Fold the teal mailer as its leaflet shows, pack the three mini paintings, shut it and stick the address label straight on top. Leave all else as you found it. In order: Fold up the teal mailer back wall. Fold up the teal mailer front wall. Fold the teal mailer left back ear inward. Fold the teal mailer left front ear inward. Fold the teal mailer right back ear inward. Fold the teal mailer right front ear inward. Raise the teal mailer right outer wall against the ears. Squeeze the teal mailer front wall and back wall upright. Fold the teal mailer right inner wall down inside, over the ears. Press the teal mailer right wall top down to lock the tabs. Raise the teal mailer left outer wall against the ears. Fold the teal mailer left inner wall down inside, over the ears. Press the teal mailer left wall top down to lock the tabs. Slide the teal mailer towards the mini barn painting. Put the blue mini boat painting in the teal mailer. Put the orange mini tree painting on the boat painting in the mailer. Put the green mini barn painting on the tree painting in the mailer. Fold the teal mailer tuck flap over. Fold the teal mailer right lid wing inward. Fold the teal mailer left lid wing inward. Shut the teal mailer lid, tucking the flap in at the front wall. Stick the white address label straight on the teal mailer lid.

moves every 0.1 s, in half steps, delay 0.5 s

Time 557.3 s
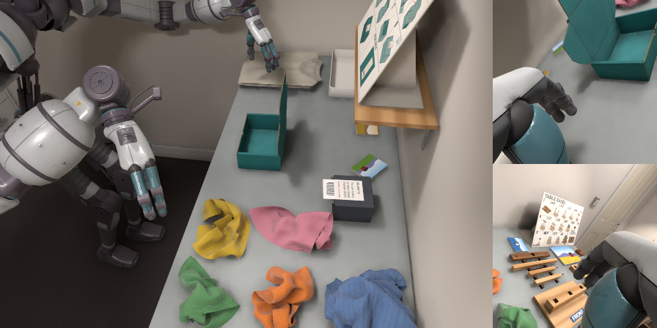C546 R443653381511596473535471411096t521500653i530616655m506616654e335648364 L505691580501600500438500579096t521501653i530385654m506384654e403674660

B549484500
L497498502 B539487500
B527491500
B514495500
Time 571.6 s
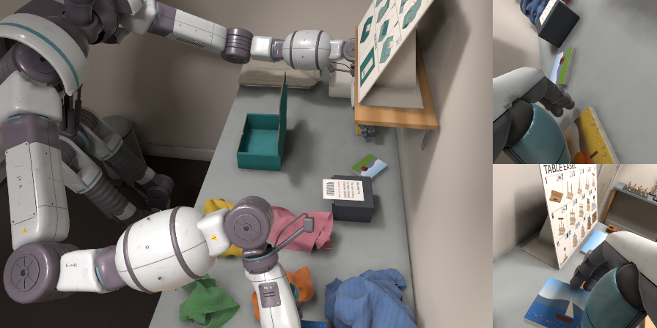C546 R512686321528596496499496400065t521515653i530596654m506604655e385665346 L596720519537593495515500599119t521512652i530371654m506371654e480675586

R473506616501466502500e475496496
R474506618503466500500e482498498
R473506613504466502500
R476504606503466500500
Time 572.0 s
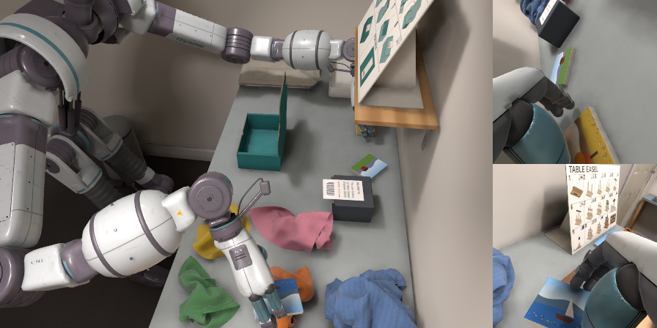C546 R501685342528596502522495403065t521515653i530596654m506604655e370662342 L596720519537593495515500599119t521512652i530371654m506371654e480675586

R479504591501462502500
R484504573501460502500
R488502558503458500500
R489504553503458500500e473466487
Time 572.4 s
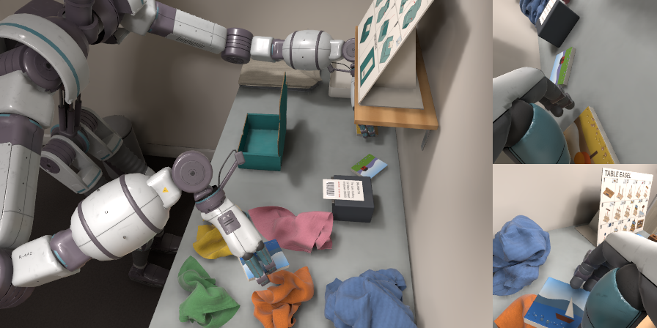C546 R495686366527596508543496410065t521515653i530596654m506604655e365661341 L596721519537593495514500599119t521512652i530371654m506371654e480675586

R489502550503458500500
R491502549502458499500
R491504549502458499500
R489502550502458499500
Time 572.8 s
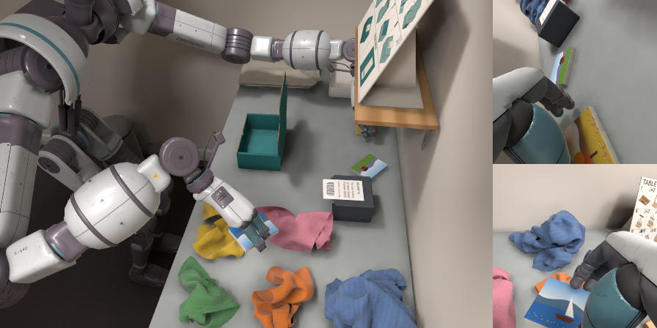C546 R490686384523596514564496423065t521515653i530596654m506604655e362661341 L596720519537593495514500599119t521512652i530371654m506371654e480675586

R490500551503458500500
R490500554503456500500
R491502556503456500500
R489502557502458499500
